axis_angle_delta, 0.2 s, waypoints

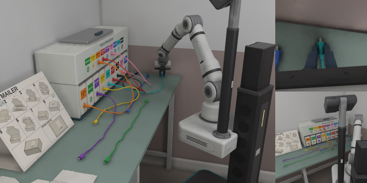R 653 -252 16, 34 -37 -86, -74 -67 0, 15. Base. Camera -762 1444 713, 65 -67 -35, -71 -70 0

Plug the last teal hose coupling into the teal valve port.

position: -0.1 0.1 0.4; rotation: 0.00 0.03 1.00 0.3; gripper: 0.0
